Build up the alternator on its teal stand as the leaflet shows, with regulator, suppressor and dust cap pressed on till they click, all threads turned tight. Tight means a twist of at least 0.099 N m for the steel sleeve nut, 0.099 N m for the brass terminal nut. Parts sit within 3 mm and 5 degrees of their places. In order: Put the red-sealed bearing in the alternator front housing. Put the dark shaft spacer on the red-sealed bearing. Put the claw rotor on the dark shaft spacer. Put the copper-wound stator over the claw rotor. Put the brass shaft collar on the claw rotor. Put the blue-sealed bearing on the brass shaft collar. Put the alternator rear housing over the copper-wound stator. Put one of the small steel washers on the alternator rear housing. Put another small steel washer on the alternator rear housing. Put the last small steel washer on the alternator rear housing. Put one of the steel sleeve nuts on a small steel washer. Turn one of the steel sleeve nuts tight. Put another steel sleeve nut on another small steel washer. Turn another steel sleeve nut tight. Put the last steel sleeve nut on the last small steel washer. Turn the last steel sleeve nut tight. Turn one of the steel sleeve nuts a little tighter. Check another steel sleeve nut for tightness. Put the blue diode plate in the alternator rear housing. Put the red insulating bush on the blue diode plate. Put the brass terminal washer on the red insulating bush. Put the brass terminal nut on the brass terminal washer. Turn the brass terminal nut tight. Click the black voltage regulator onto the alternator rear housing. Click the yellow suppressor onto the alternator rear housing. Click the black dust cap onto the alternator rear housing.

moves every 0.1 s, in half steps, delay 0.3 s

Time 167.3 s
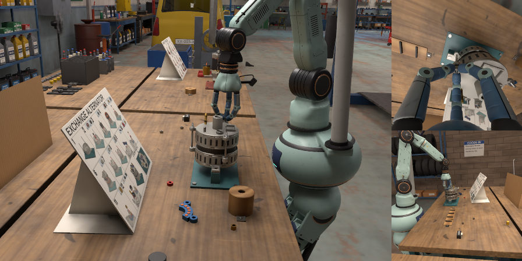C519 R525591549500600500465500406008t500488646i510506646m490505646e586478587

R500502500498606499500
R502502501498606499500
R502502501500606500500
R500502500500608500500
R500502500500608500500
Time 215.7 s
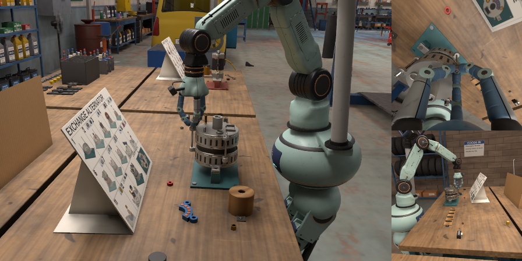C519 R497592532500600500484500599008t500488646i511506646m490505647e564489573

R500498500500588500500
R500498500500542500500
hold
hold
hold
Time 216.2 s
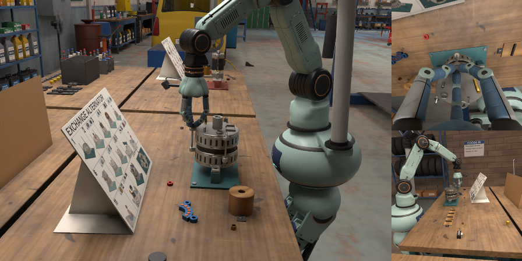C519 R497592532500600500568500573008t500488646i511506646m490505647e564489573

hold
R499496502
Rt500507496i489495494m511493493
Rt500508496i489494494
Rt500509496i487493493m513492492
Rt500510495i487493492m515492491
Rt500512494i486492491m516491490
Rt500506497i493496496m509495495
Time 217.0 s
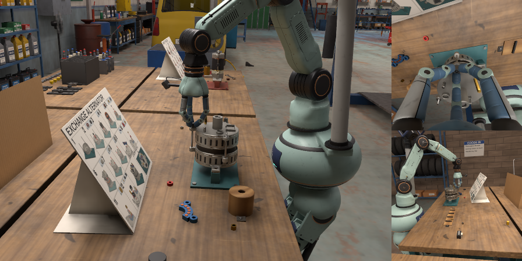C519 R497592532500600500569500572009t500488646i510506646m489505647e564489573

Rt500499500i500500501m500500501
Rt500498500i502501500m498501500
Rt500496500i504502500m497502500
Rt500496500m497502499
Rt500498500
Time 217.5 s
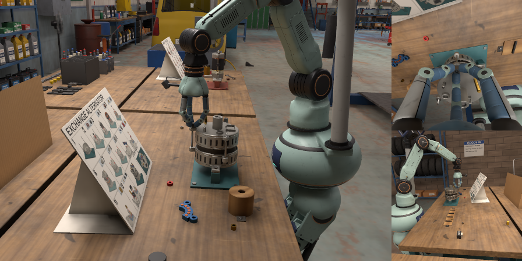C519 R497592532500600500569500572011t500486646i511507647m488506648e564489573

Ri502501500m498502500
hold
R500500500500484500500t500499500m500501500
R500500500500454500500
R500500500500424500500
